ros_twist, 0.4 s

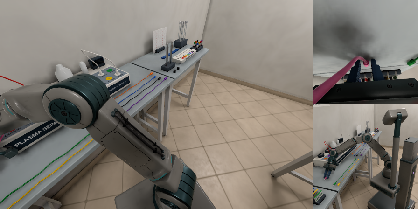R 348 604 16, -23 67 -71, -95 -32 0, 25. Base. Camera -5 109 452, 64 -35 -69, -49 -87 0

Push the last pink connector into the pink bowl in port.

twist: {linear: {x: 0.000, y: 0.000, z: 0.007}, angular: {x: 0.00, y: 0.00, z: 0.00}}
gripper: {position: 0.000}
cmd_vel: {linear: {x: 0.000, y: 0.000}, angular: {z: 0.000}}
